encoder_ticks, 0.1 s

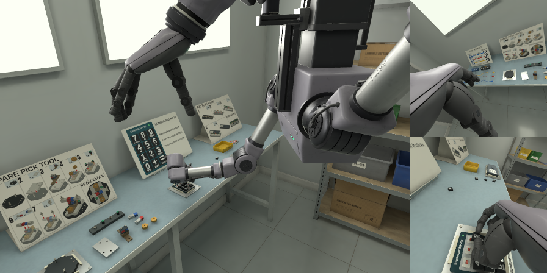R joints 20 -2 63 -38 -99 147, 479 -382 29, 27 -24 -93, -75 -66 -5, 4, tips 15 32 108, 22 57 110, 5 45 66, -12 41 59, -28 39 53. L joints 12 142 108 -45 52 -166, 410 317 631, 0 0 -100, -100 0 0, 96, tips 15 12 123, 26 -105 124, 5 -106 125, -16 -106 122, -40 -102 103. Torso joints 609. Base. Camera 306 742 759, 5 -92 -39, -100 -4 -3
2280,2026,2767,1617,923,3716,4,15,32,108,22,57,110,5,45,66,-12,41,59,-28,39,53,2189,3664,3280,1530,2635,162,96,15,12,123,26,-105,124,5,-106,125,-16,-106,122,-40,-102,103,609,0,0,2048

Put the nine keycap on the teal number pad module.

2322,2048,2726,1677,894,3641,0,16,35,107,22,54,108,5,45,66,-12,41,59,-28,39,54,2189,3664,3280,1530,2635,162,96,15,12,123,26,-105,124,5,-106,125,-16,-106,122,-40,-102,103,609,0,0,2048
